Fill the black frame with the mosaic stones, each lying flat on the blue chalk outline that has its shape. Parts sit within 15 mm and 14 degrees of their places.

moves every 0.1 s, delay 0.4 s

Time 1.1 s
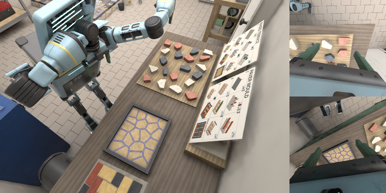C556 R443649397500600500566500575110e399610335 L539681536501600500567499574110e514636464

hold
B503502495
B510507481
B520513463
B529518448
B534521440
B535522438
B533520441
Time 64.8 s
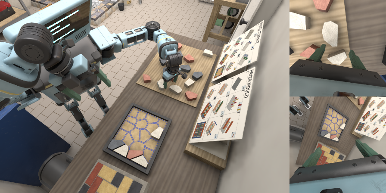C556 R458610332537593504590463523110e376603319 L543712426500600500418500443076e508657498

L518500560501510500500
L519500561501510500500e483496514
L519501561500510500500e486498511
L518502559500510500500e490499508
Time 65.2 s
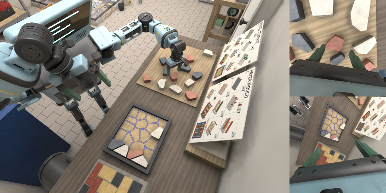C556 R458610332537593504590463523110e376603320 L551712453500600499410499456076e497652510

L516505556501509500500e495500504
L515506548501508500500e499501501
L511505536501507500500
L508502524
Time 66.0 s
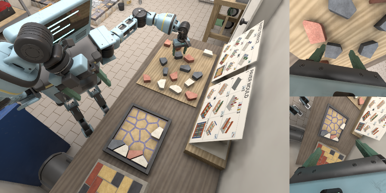C556 R458609333537593504590463523110e376603320 L565715497499600500402499480076e491651516

hold
hold
L500507500
L500514500
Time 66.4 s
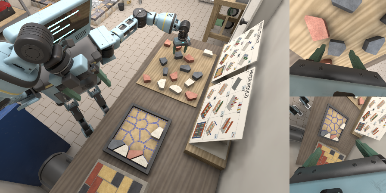C556 R458610332537593504590463523110e376603320 L566715500499600500402499482076e491651515

L500517500
L500516500
L500510500
L500504500499500500475
hold
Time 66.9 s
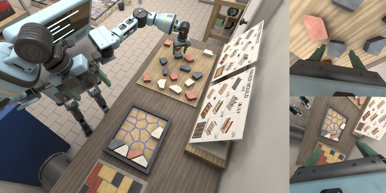C556 R458610332537593504590463523110e376603320 L566719500499600500402499481076e492652515

hold
L500500500
L500498500500500499490
L500487500500500499490
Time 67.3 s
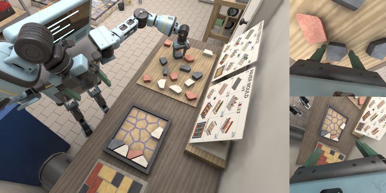C556 R458610332537593504590463523110e376603320 L566723500499600500402499481066e492652515

L499473498e496499503
L495465488500501500500
L491465475500503500500
L487476459501505500500
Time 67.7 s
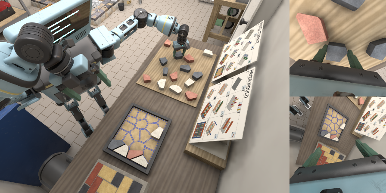C556 R459610333537593504590464523110e376603320 L566721500499600500402499481064e492651515

L483489446500506501500
L481496440500507501500e509504494
L481499440500506500500e512508492
L481500439499506500500
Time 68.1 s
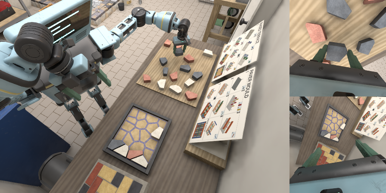C556 R458609333537593504590463523110e376603320 L563708493500600500401500484064e490650516

L480500439499506500500
L480500439500506500500
L480499440500506500500
L481499440500507500500
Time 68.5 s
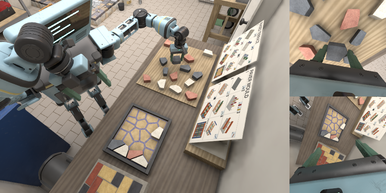C556 R458610332537593504590464523110e376603320 L555707467499600501400499494064e493651514

L481500441500507500500
L481500440499506500500
L480499440499506501500
L480499440500506500500
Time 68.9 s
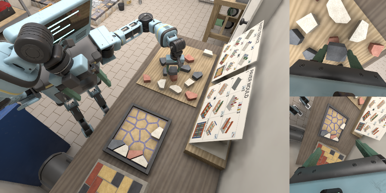C556 R458610332537593504590464523110e376603320 L546707440500600501400500503064e502654506

L481500441500506500500e523510450
L481499440500506500500e520508446
L481498440500506500500
L480500440499506500500
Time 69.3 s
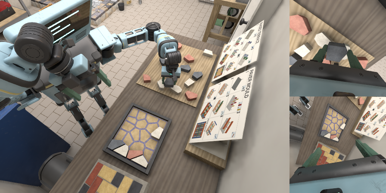C556 R458610332537593504590464523110e376603320 L537707414499600501401499513064e514660490

L480500440499506500500
L481500441500506500500
L481499440500507500500
L481499441500507500500
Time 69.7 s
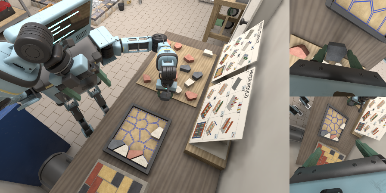C556 R458610332537593504590464523110e376603320 L528707385500600501403499523064e523666460

L480499441499506500500
L480500440499506499500
L481502441500506499500
L483504446500506500500
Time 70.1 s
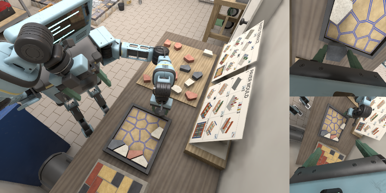C556 R458610332537593504590464523110e376603320 L519707359499600501406499533064e522668434

L485506452499505500500
L489505464499504499500
L493502476
L497500488500501500500
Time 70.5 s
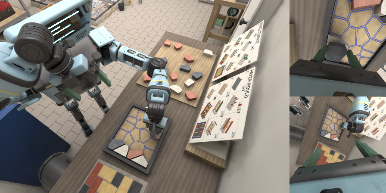C556 R458610332537593504590464523110e376603320 L510708333500600502409499541064e513667409

hold
L501499500
hold
hold
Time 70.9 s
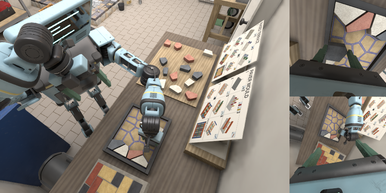C556 R458610332537593504590463523110e376603320 L506709322500600501410500545064e507666399

L500503500500501500500
L500508500
L500519500
L500526500
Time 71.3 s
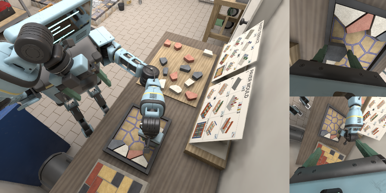C556 R458610332537593504590463523110e376603320 L507709322500600501411500545064e506666397

L500521500
L500509500
L500502500
hold
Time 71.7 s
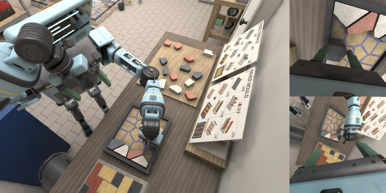C556 R458610332537593504590463523110e376603320 L506717321500600501411500546064e506670398

hold
L500500500500500500510
L500500500500500500506
hold
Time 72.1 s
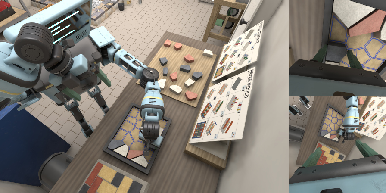C556 R458610332537593504590463523110e376603320 L507720321500600501411500546064e506671398

hold
L500498501
L500488503500502500500
L501479509500506500500
L502481526500516500500
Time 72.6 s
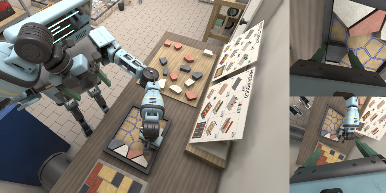C556 R458610332537593504590463523110e376603320 L507720321500600501411500546070e506671398

L503489545499526500505
L504497558500533500500
L504499563500537500500
L502500564500537500500
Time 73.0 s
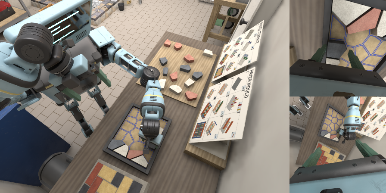C556 R458610332537593504590463523110e376603320 L507714325500600501415500552070e510668403

L501501565501538500500
L500501565501538500500
L499500565501537501500
L498500565501537500500e500490566
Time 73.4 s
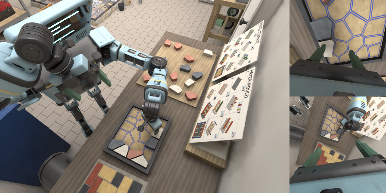C556 R458610333537593504590463523110e376603320 L509712349501600500450501587075e521670429

L497501565501538500500
L496500565501538501500
L496500564501537500500
L496501560501534500500
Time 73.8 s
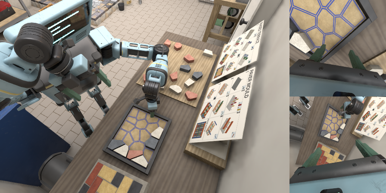C556 R458610332537593504590463523110e376604320 L509712378500600500504500600075e524668456

L495501553501530500500
L496500539501523500500
L497500526501516500500
L499500513501508500500
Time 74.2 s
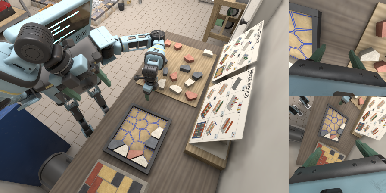C556 R458610332537593504590463523110e376604320 L508712402500600500551500586075e519664478

hold
hold
hold
B500500501
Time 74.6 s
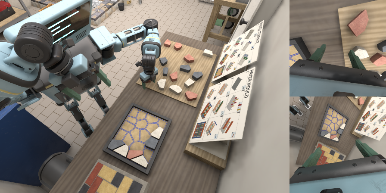C556 R458610333537593504590463523110e376604320 L506712421500600500579500561075e509658498

B498500511
B495498528
B493497543
B492497547
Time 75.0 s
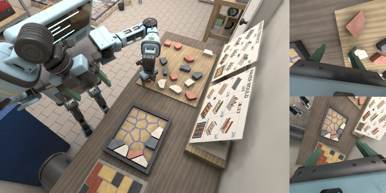C556 R458610332537593504590463523110e376604320 L506712421500600501580500560075e509658498

B493498539
B496499522
hold
hold
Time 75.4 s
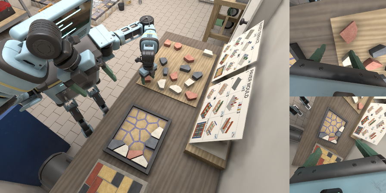C556 R463610339536593507588464529110e382604321 L504712431500600501575499566075e501658508

hold
hold
hold
hold
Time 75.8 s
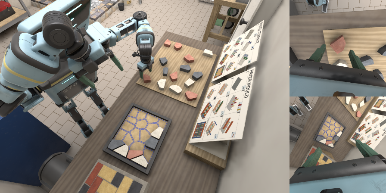C556 R468610347536593509586464536110e388603322 L501712442500600501569500572075e493658518

L500500500
hold
hold
L500512500
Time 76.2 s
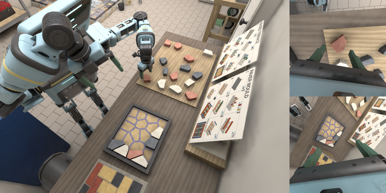C556 R468610347536593510586463536110e388604322 L501712442500600501570499572075e493658518

L501524499
L501524500
L500517500
L500510500
L500505500500500500469
hold
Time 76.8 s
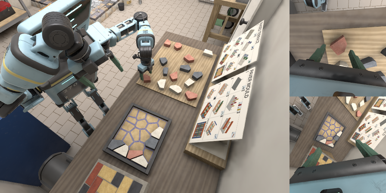C556 R468610347536593510586463536110e388604322 L502719442500600501570499572075e493659518

hold
hold
L500497500500500500490
L500486500500500500490
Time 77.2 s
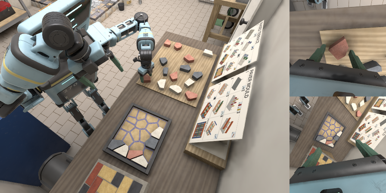C556 R468610347536593510586463536110e388604322 L502723442500600501569499572066e493659518

L500474498500499500490
L502468492500490500500
L505469483500479500500
L510477470499469501500
